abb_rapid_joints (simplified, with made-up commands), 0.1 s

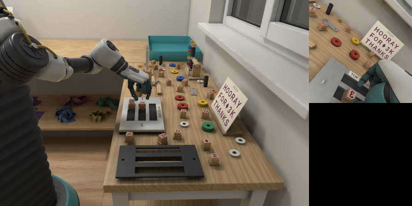R joints -25 44 105 -6 -68 87, 316 -527 68, 6 -11 -99, 48 -87 13, 16, tips 15 24 124, 15 67 125, 7 45 64, -10 43 57, -22 42 51. Torso joints 417. Base. Camera -396 -936 473, 79 39 -46, 46 -89 2
MoveAbsJ [-25.2,44.5,105.2,-5.6,-67.6,87.2], v10, fine, tool0;
g_MoveTo 16.5;
Set_thumb [15.0,24.3,124.4];
Set_index [15.2,67.1,125.5];
Set_middle [6.8,44.5,63.8];
Set_ring [-10.4,42.8,57.3];
Set_little [-22.3,41.7,51.3];
Set_torso [417.2];
Set_base [0.0,0.0,0.0];

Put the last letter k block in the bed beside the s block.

MoveAbsJ [-26.0,46.3,106.7,-4.3,-68.7,88.2], v80, fine, tool0;
g_MoveTo 14.5;
Set_thumb [15.1,26.0,124.7];
Set_index [15.2,67.4,125.5];
Set_middle [6.8,42.5,71.8];
Set_ring [-10.4,40.8,63.3];
Set_little [-21.3,38.7,56.3];
